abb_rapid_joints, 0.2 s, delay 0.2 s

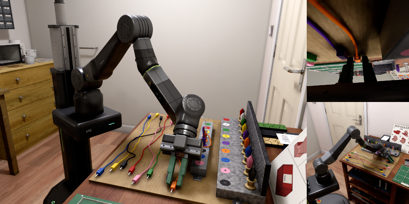R joints -2 64 68 -69 48 -65, 778 -148 27, 35 -68 -64, 89 46 -1, 17. Torso joints 391. Camera 1119 -547 407, -69 66 -30, 69 73 0
MoveAbsJ [-2.5,63.9,68.3,-69.3,48.2,-65.2], vmax, fine, tool0;
g_MoveTo 16.6;
Set_torso [390.7];

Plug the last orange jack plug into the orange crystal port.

MoveAbsJ [-2.5,64.2,68.3,-69.6,48.1,-64.8], vmax, fine, tool0;
g_MoveTo 0.0;
